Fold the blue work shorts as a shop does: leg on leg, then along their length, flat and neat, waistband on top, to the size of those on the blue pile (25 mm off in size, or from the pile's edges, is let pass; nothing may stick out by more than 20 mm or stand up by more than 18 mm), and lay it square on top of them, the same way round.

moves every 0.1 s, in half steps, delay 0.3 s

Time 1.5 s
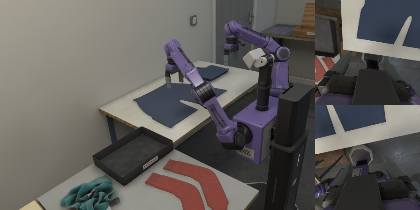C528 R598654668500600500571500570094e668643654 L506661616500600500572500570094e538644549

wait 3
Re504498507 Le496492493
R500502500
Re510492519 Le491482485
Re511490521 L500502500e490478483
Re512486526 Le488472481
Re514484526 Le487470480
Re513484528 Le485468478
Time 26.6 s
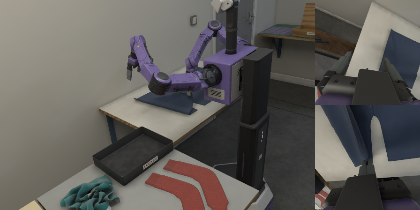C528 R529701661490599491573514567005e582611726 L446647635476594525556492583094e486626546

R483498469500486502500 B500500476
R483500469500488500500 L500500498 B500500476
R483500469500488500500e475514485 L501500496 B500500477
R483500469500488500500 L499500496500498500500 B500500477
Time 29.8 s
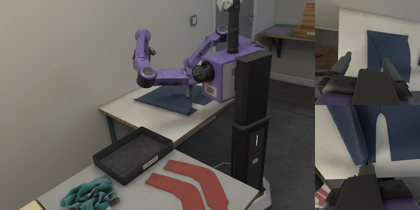C528 R528701657490599491569514571005e593618714 L455647673483594530575493566094e468631581

L493512511501500502460
L486526523503498503460
L478540536503498505473
L474550543505496505500
L472558546505496505500
L469566548507496506500
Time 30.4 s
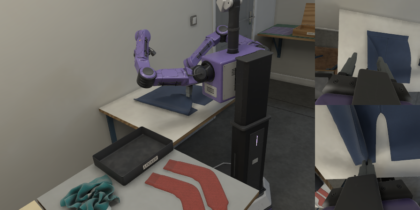C528 R528701657490599491569514571005e593618714 L454648675482594530575493566054e468631581

L466572551507496506500
L466580553506496508500
L466586553506496508500
L466590553506496508500
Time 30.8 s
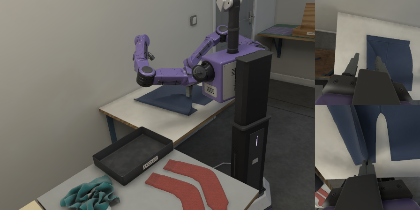C528 R528701657490599491569514571005e593618714 L450657682479592532574494567050e468630584

L469594550507496506500
L469596548507496506500
L470598546507496506500
L470598544e491506541
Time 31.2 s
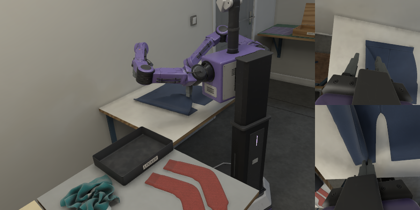C528 R527701657490599491569514571005e593618714 L445668689476591534573494568050e466630588

L473598541505498505500e491512541
L476598535505498503500
L479596532505498503500
L480592528506498501500
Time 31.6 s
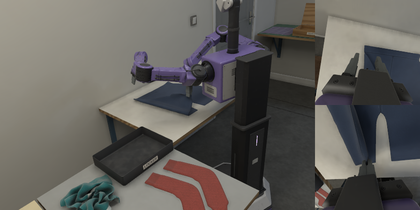C528 R527701657490599491569514571005e593618714 L440683697472589536571494570050e465629595

L483588525506500501500
L486582521506500501500
L487576517
L490564516504498499500
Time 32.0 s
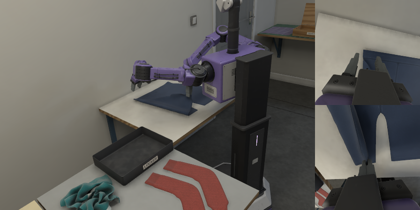C528 R527701657490599491569514571005e593618714 L436699702470588537571494571050e464631602

L494544509
hold
L500508500502500500500
L500500500
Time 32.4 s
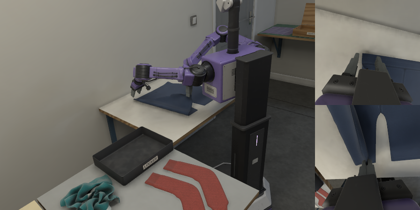C528 R527701657490599491569514571005e593618714 L434713706470587539570493571050e464633608

hold
hold
L500510502
L499520504
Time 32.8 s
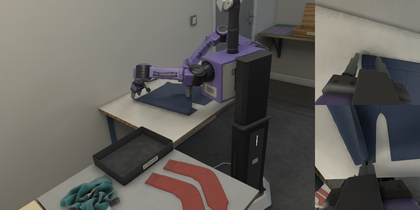C528 R528701657490599491569514571005e593618714 L433716707470586540570491571050e463634609

L497530505
L497532505
L499524504
hold
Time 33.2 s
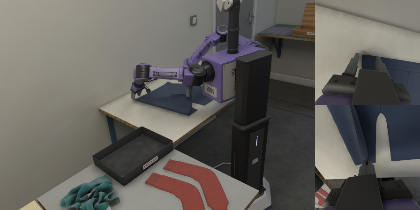C528 R528701657490599491569514571005e593618714 L433717707470586540570491571050e463634610

hold
hold
L500500500
hold
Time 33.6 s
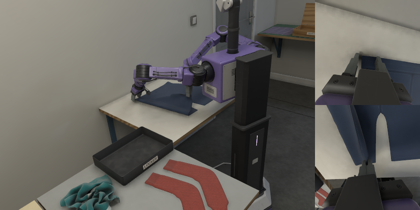C528 R527701657490599491569514571005e593618714 L433721708470586540570491571050e463635612

L500502500
L500506500
L500506500
L500506500
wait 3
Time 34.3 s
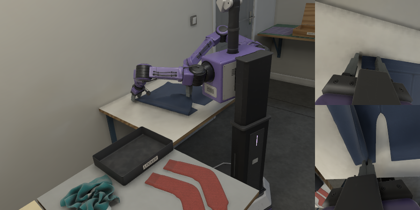C528 R528701657490599491569514571005e593618714 L433722707470586540570491571050e463635612

L502502500
L500504500e499508498
hold
hold
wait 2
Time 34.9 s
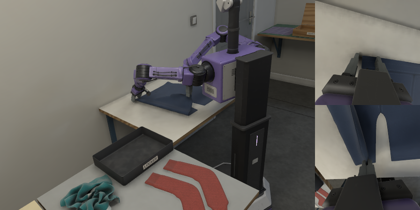C528 R528701657490599491569514571005e593618714 L433722708470586540570492571050e463636612

L500504500
L500506500
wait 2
L503506505500500500493
L508506508
L513504514500500498493
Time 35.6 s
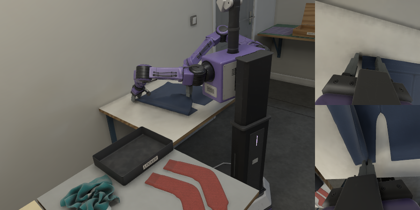C528 R528701657490599491569514571005e593618714 L433722707469586541570492571050e463636612

L514504516
L511504513500500498493
L508504510
L503502505500502500497
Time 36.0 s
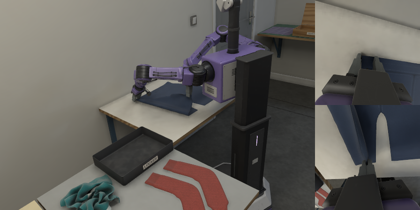C528 R528701657490599491569514571005e593618714 L433723708469586540570492571037e463636613

hold
L500502500
L500502500500500500500
hold
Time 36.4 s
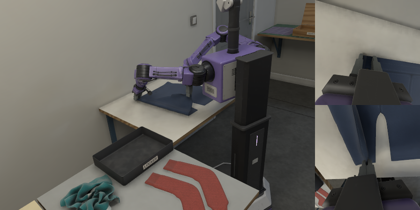C528 R528701657490599491569514571005e593618714 L435723710469586540570492571027e464636614

hold
hold
L503502503500500500490
L506502508500500500490
L508502508500500500491
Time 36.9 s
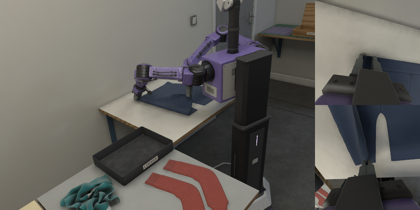C528 R528701657490599491569514571005e593618714 L435723710470586541570492571027e464636614

L510502511500500500491
L506502508500500500491
hold
hold
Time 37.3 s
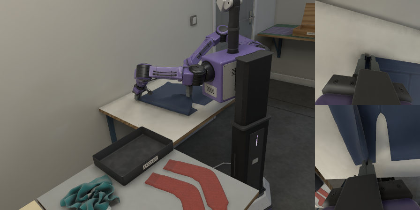C528 R528701657490599491569514571005e593618714 L435723710470586541570491571017e464636615

hold
L500504500
hold
hold
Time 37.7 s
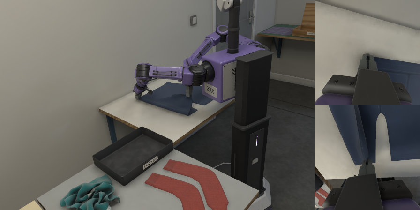C528 R528701657490599491569514571005e593618714 L436722711470586541570491571008e464636615

hold
R502492500 L503496503
R504484501 L507490506498500500500
R506474500500498500500 L510480511
R508468500 L513472516498500501495
R510462501 L516466519
R512458501500498500500 L520464520
R515454500e519482507 L523460524500498502500
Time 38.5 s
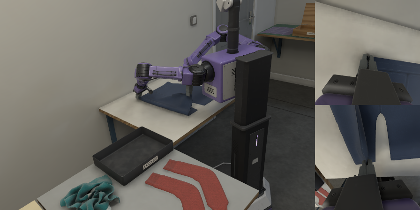C528 R528699657490599490569514571005e594617714 L437721712470586540570492571007e464635616

R515448500e521480507 L525456525497498503500
R518442501e525476506 L527452530
R520434501e528470505 L531448533497498503500
R524430502e532468504 L534446536495498505500
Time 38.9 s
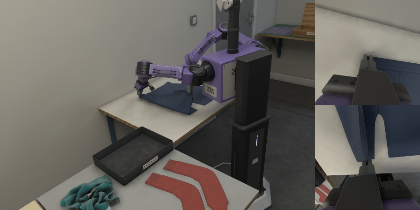C528 R530693657490599490568514572005e596613714 L440716715469586540570493571004e464633618

R524428502e532468504 L538444537495498505500
R524430504e534468503 L538446539495498505500
R523432506e532470502 L540446539497498505500
R521436505e532474502 L540450539497500505500
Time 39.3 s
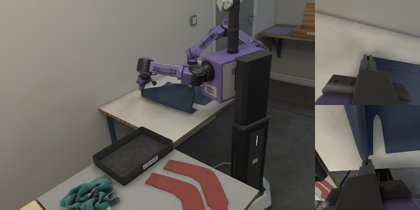C528 R533683657490599490568514572005e601609715 L444708720467586538569495572004e466629621

R521440505e530476504 L538452539497500503500
R521444507e528480503 L538454539497500503500
R520448509 L536456538497498503500
R518452509 L536460538
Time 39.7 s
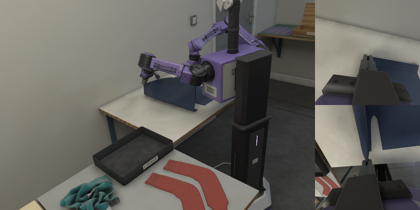C528 R536672658490599490568514572005e606604716 L450700726464586535569499572004e469624627

R518456509 L534464536497498503500e522486537
R516460508 L533466533e519490532
R515464508 L531470531
R513470507 L528474528498500501500
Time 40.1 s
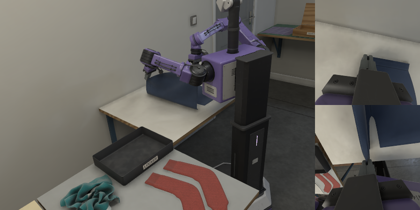C528 R539664659490599491568514572005e611601716 L456693732463586534569501573004e472620633

R511474507 L525478523
L516484517
hold
R502496500
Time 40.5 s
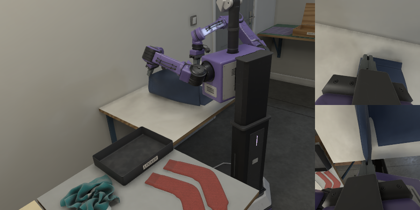C528 R542658661490599490568514572005e614598716 L461688737462586533568503573004e475619638

hold
hold
hold
hold
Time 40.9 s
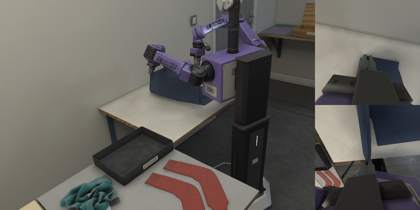C528 R543656661490599490568514572005e615598716 L463686739462587532568503573004e477618640

hold
hold
hold
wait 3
R507502504 L503500503
